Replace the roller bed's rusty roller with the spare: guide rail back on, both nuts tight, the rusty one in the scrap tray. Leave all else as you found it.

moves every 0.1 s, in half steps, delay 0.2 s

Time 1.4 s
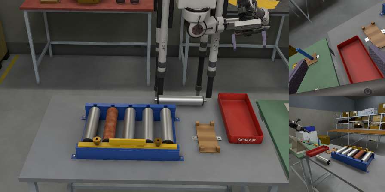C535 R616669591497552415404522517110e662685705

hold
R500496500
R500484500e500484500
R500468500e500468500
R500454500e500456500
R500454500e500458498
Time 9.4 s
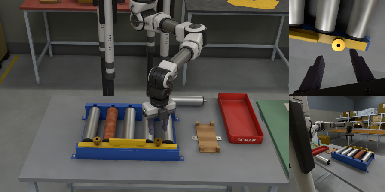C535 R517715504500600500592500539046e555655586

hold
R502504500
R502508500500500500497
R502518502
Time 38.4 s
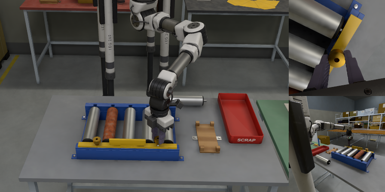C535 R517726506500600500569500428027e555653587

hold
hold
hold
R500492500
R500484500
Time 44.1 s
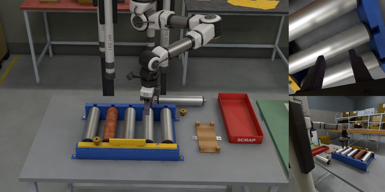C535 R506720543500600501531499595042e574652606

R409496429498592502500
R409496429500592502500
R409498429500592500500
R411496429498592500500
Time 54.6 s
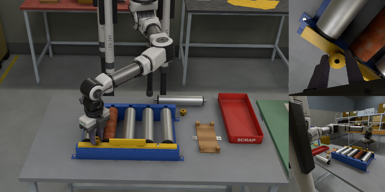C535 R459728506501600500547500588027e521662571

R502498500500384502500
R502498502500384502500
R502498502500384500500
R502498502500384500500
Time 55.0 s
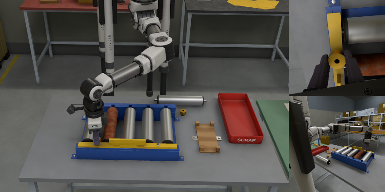C535 R459728506500600500476500597027e521662571

R502498502500384500500
R502498502500384502500
R501498504500384502500e504504499
R501498504500384502500
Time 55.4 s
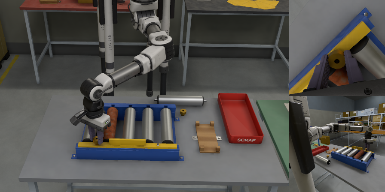C535 R459728506500600500407500536027e521660571

R499498504500384502500
R499498504500384502500
R499498504500384502500
R499498504500384502500
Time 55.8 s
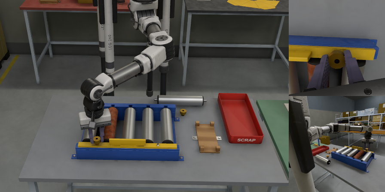C535 R459728506500600500407500464027e521660571

R499498504500384502500
R499498504500384502500
R498498502500384502500
R498498502500384502500
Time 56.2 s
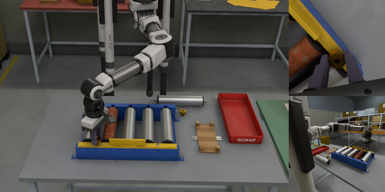C535 R459728506500600500476500403027e521659571

R498498502500392502512
R498498502500430502500
hold
hold
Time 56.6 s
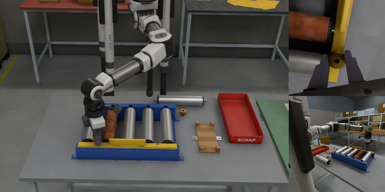C535 R459728506500600500543500409027e521658571

hold
R502502500500500500500
hold
hold
hold
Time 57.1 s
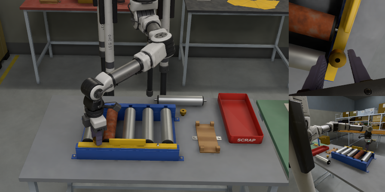C535 R459728506500600500547500412039e521658571

R500500498500548500500
R500500498498594500500
R500500500498614500500
R500500500500616500500
R500500498500616498500
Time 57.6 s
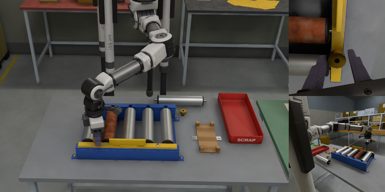C535 R459728506500600500516500401039e521658571

R500502498500616498500
R500500500500616500500
R500500500500616500500
R500500500500614500500
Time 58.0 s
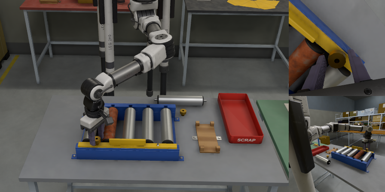C535 R459728506500600500436500423039e521659571

R500500500500614500500
R500500500500616500500
R502500500500616500500
R500500500500616500500
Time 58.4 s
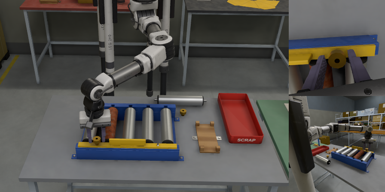C535 R459728506500600500400500506039e521661571

R500500500500616500500
R500500500500616500500
R500500500500616500500
R500500500500616500500
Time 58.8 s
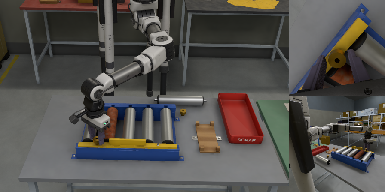C535 R459728506500600500431500572039e521661571

R500500500500616500500
R500500500500616500500
R500500500500616500500
R500500500500614500500
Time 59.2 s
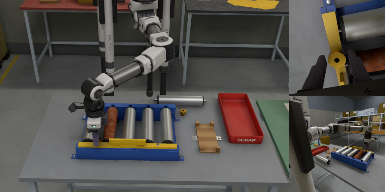C535 R459728506500600500508500600039e521662571

R500500500500614500500
R500500500500616500500
R500500500500616500500
R500500500498616500500
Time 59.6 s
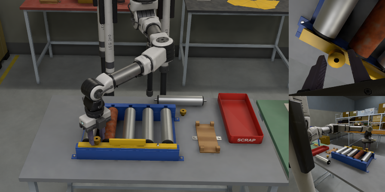C535 R459728506500600500586500552039e521663571

R500500500498608500461
R500500500500570498500
hold
R500500500500504500500
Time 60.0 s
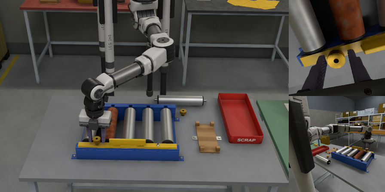C535 R459728506500600500597500475039e522663571

R500500500
hold
R502500500500492500500
R502500500500452500500
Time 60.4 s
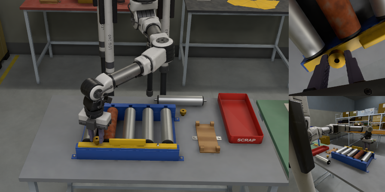C535 R459728506500600500596500470027e521663571

R502500500500410500500
R502500500500388500500
R502500500500384500500
R502500500500382500500
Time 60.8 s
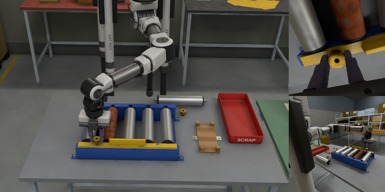C535 R459728506500600500600500502027e521663571

R502500500500382500500
R502500500500382502500
R502500500500382502500e506504501
R502500500500382500500
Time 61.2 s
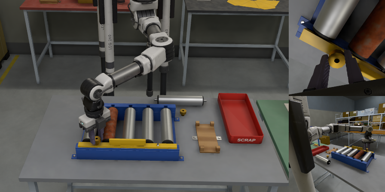C535 R459728506500600500556499583027e521662571

R502500500500384500500
R502500500500384500500
R502500500500384500500
R502500500500382500500
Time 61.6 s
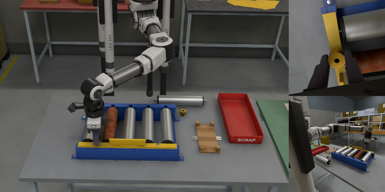C535 R459728506500600500486500599027e521662571

R502500500500382500500
R502500500500384500500
R502500500500384500500
R502500500500384500500
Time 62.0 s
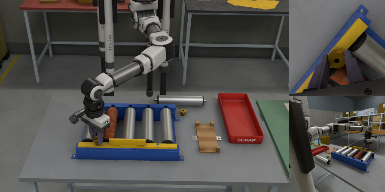C535 R459728506500600500411500546027e521661571

R502500500500384500500
R502500500500384500500
R502500500500384500500
R502500500500384500500e502500500
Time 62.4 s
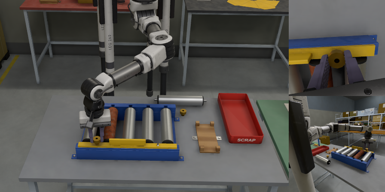C535 R459728506500600500403500474027e521660571

R502500500500384500500
R502500500500384500500
R502500500500384500500
R502500500500384500500
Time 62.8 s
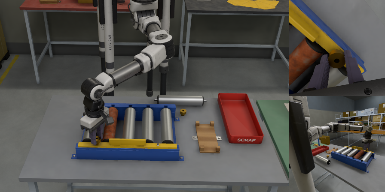C535 R459728506500600500455500410027e521659571

R502500500500392500512
R502500500500432500500
R502500500500474500500
hold
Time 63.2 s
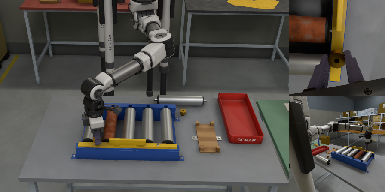C535 R459728506500600500536500407027e521658571

hold
hold
R498500500500548500500
R498500500500594500500
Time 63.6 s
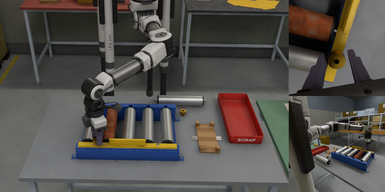C535 R459728506500600500546500411039e521657571

R498500500500614500500
R500500500500616500500
R500500500500616500500
R500500500500616500500
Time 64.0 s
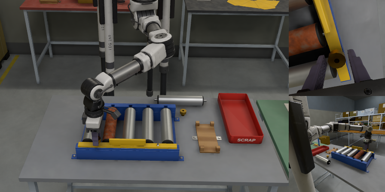C535 R459728506500600500483500401039e521658571

R498500500498616500500
R500500500498616500500
R500500500500616500500
R500500500500614500500
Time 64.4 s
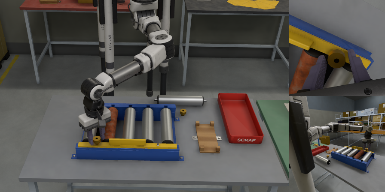C535 R459728506500600500415500447039e521659571

R498500500500614500500
R500500500500616500500
R500500500500616500500
R502500500500616500500
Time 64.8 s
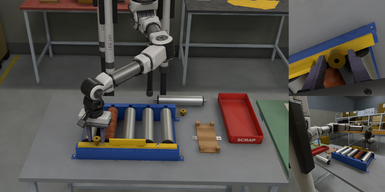C535 R459728506500600500408500538039e521661571

R500500500500616500500
R500500500500616500500
R500500500500616500500
R500500500498616500500
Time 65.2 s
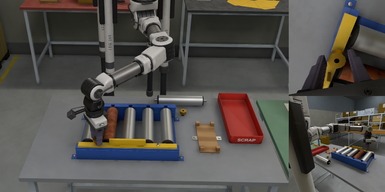C535 R459728506500600501467499595039e521662571

R500500500498616500500
R500500500500616498500
R500500500500616498500
R500500500500616500500
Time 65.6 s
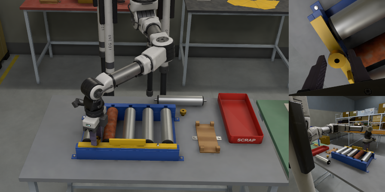C535 R459728506500600500549500587039e521662571

R500500500500614500500
R500500500500614500500
R500502500500616500500
R500502500500608500461
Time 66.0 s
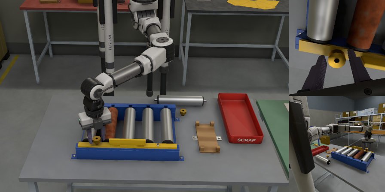C535 R459728506500600500595500532039e521662571

R500500500500570500500
hold
hold
hold
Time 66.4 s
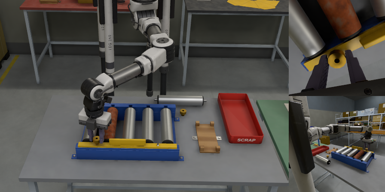C535 R459728506500600500595500470028e522663571

hold
R500500500500492500500
R500500500500454500500
R500500500500410500500
R500500500500388500500
